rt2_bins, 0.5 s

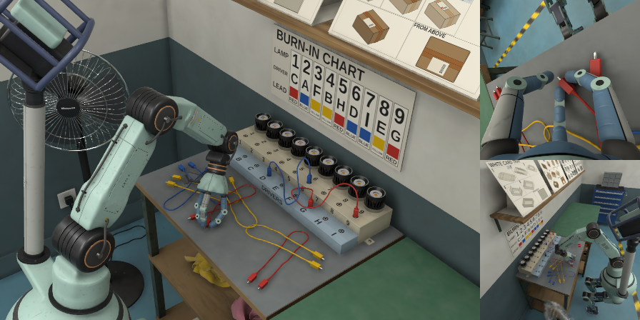R 348 19 19, -50 -33 -80, 66 45 -60, 22, tips 0 -20 147, 16 8 146, -17 9 146. Base. Camera -354 -1086 1161, 49 65 -57, 80 -60 0

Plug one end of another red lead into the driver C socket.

0 138 135 126 123 136 128 246 128 132 127 123 125 126 133 125 126 128 128 128
